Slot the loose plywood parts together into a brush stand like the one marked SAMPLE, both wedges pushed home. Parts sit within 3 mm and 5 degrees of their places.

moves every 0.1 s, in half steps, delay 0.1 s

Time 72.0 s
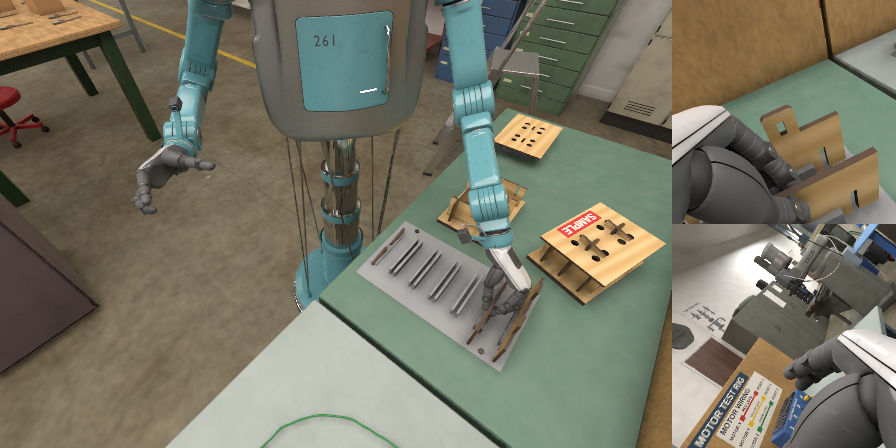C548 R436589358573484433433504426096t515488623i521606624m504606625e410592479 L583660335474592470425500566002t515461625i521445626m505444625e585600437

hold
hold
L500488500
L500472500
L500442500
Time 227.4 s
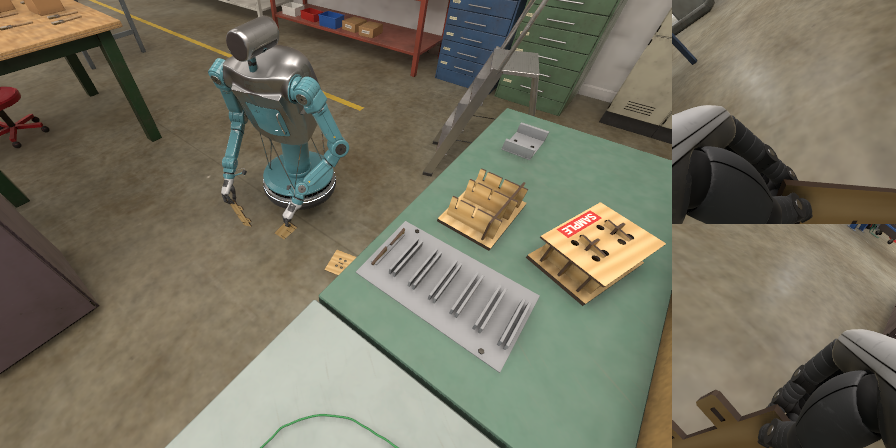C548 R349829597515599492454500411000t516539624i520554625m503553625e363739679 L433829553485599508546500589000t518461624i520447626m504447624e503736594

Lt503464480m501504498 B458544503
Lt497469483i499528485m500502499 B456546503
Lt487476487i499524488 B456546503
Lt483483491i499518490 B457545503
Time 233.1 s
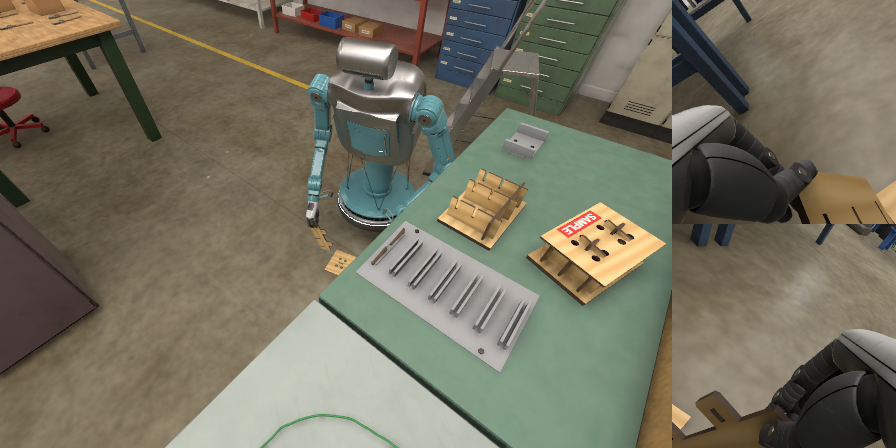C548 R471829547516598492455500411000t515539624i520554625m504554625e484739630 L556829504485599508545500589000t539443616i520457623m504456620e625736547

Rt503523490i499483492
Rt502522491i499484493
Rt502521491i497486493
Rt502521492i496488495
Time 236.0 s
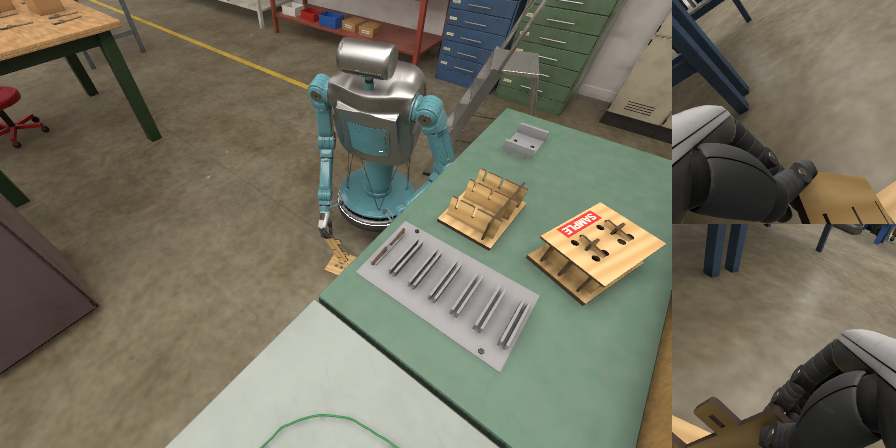C548 R490839536531593479449498414001t514538624i521554625m504555625e488742615 L556829504485599508545500589000t539443616i520457623m504456620e625736547

R502514499
hold
hold
hold
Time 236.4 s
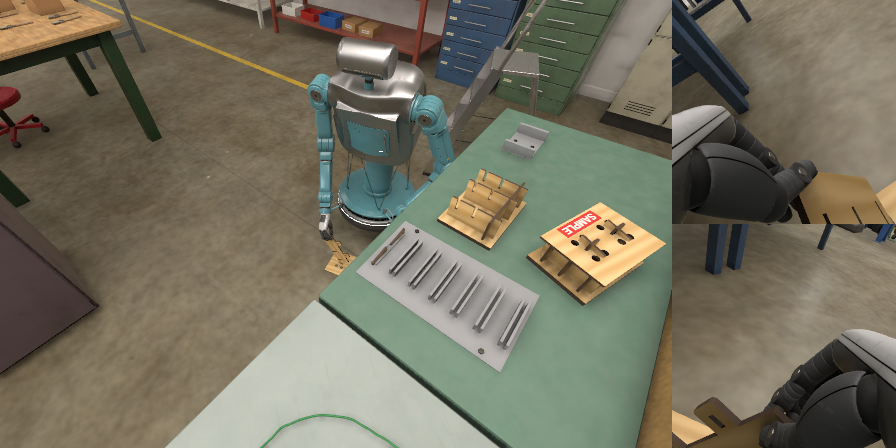C548 R490842536532592479449498414001t514538624i521554625m504555625e488743612 L556829504485599508545500589000t539443616i520457623m504456620e625736547

Rt507520492
hold
R498502496502500499500
R495502491504498498500
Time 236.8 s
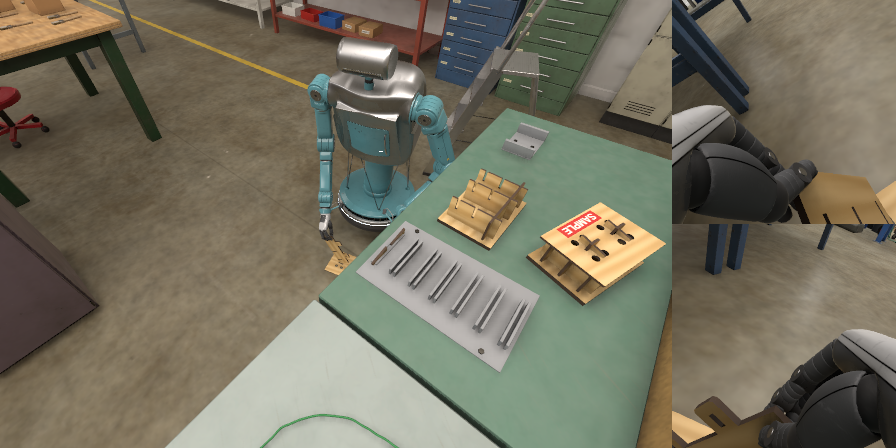C548 R490842536532593479449498414001t515538624i521554625m504554625e488743612 L556829504485599508545500589000t539443616i520457623m504456620e625736547

R494502488507498496500
R493502486509498495500
R492502484507498496500
R493502486507498496500
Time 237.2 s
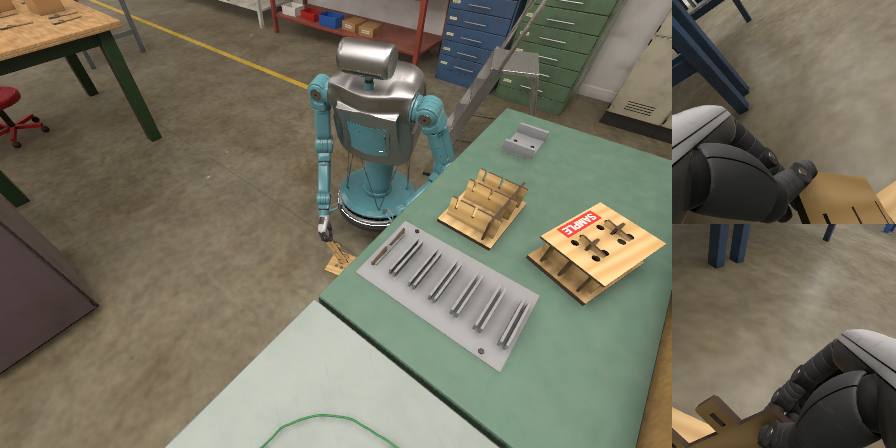C548 R489843534534593484450503413001t515538624i521554625m504554625e485743609 L556829504485599508545500589000t539443616i520457623m504456620e625736547

R494502488507498496500
R495504491505498497500
R497504495
R499504498
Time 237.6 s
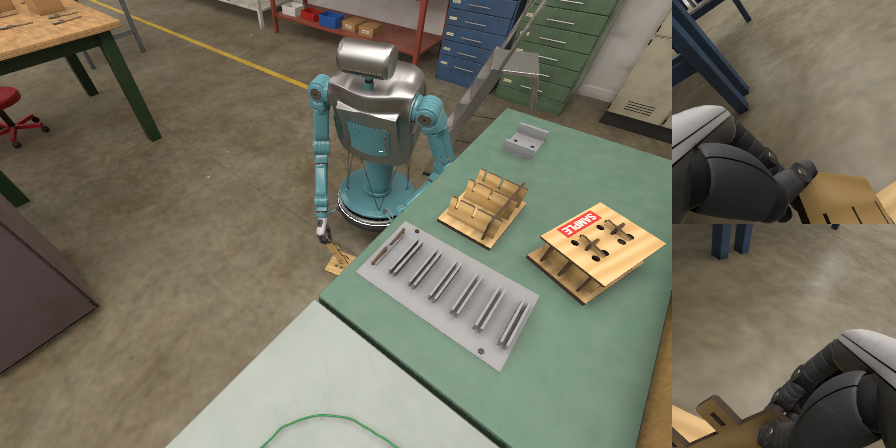C548 R488843531536592488452508413001t515538624i521554625m504554625e482743605 L556829504485599508545500589000t539443616i520457623m504456620e625736547

R499504498
R499504498
R500502496
R500502496
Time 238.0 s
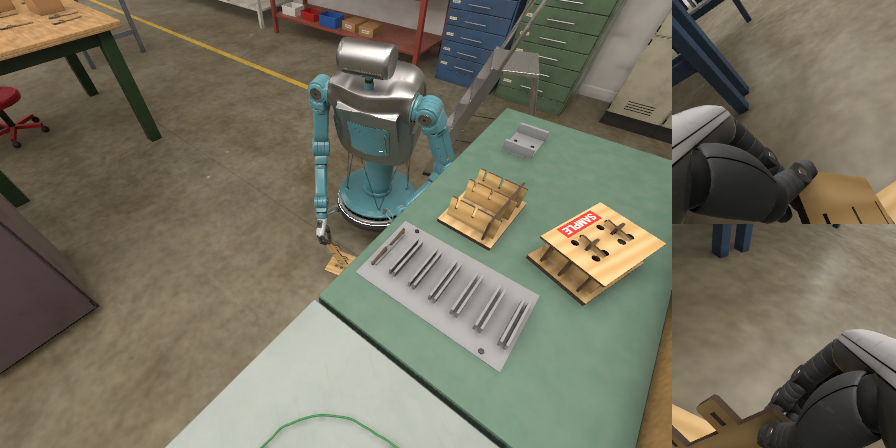C548 R488844531536592489452508413000t516538625i521554625m504554625e481743603 L556829504485599508545500589000t539443616i520457623m504456620e625736547

R498502496
R498502496
R498504496t505521492m501496498
hold
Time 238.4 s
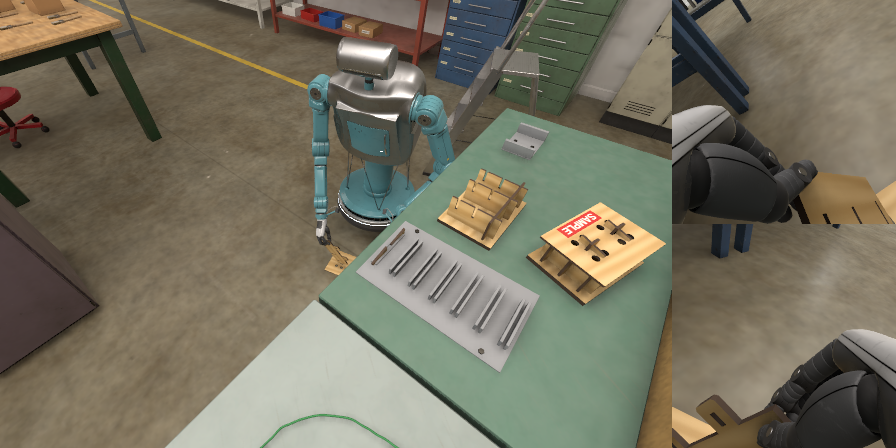C548 R487845530536592489452508413000t516538625i521554625m504554625e481743602 L556829504485599508545500589000t539443616i520457623m504456620e625736547

hold
R504502507498500501500
R505502511496500502500m500494498
R505502509
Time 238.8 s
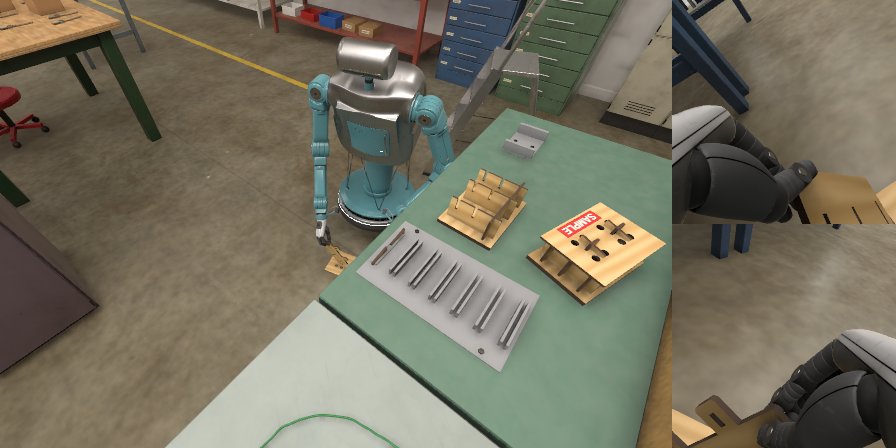C548 R487845530536593488452508413001t516538625i521554625m504554625e481743602 L556829504485599508545500589000t539443616i520457623m504456620e625736547

R504500507496500502500
R505500509495500503500
R505500509
R505500509496500502500
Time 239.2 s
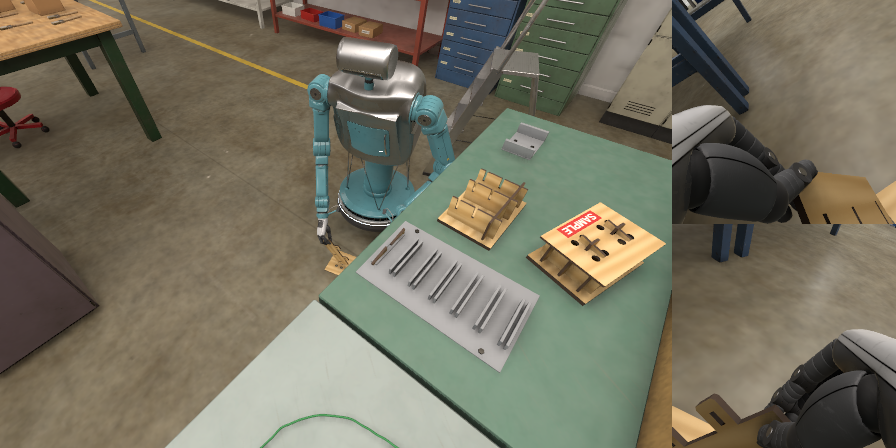C548 R488845532535593485452504412000t516538625i521554625m504554626e482743604 L556829504484599508545500589000t539443616i520457623m504456620e625736547

R504500507496500502500
R505500509496500502500
R505500509496500502500
R504500507
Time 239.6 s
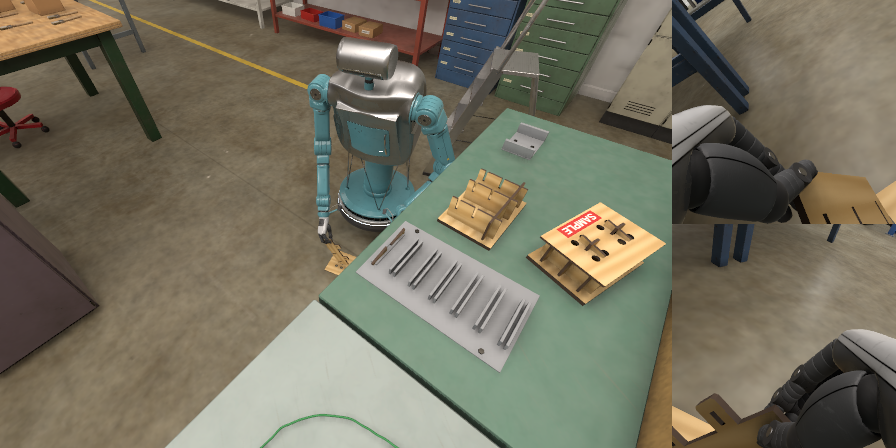C548 R489845533534593483452502412000t516538625i521554625m504554626e484743605 L556829504485599508545500589000t539443616i520457623m504456620e625736547

R502500504497500499500
hold
hold
hold
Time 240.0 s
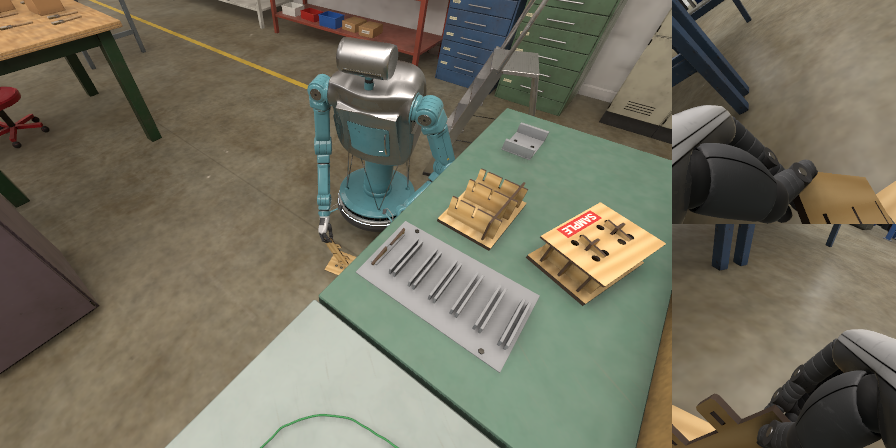C548 R490845534533592482452500412000t516538625i521554625m504554626e484743606 L556829504485599508545500589000t539443616i520457623m504456620e625736547

R498500496502500499500
R496500493504500498500
R495502489505500497500
R492502488507498496500
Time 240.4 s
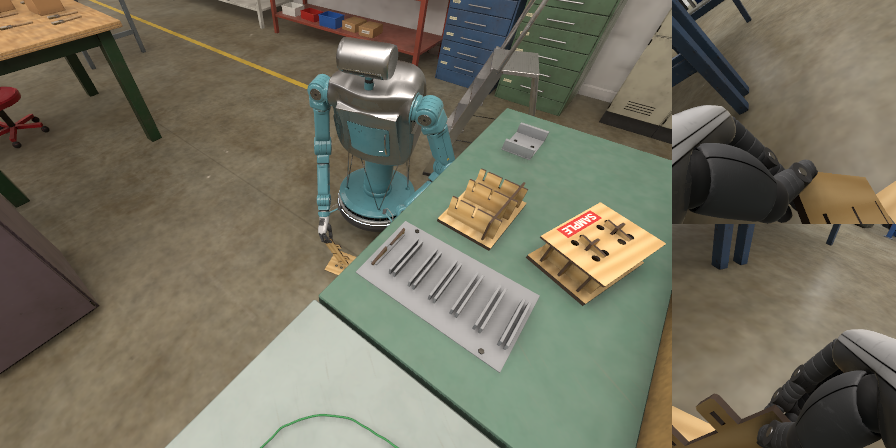C548 R489845534534592482452501412000t516538625i521554625m504554626e483743605 L556829504485599508545500589000t539443616i520457623m504456620e625736547

R492500488507498496500
R494500488505498497500
R495500487504498495500
R494502488507498496500
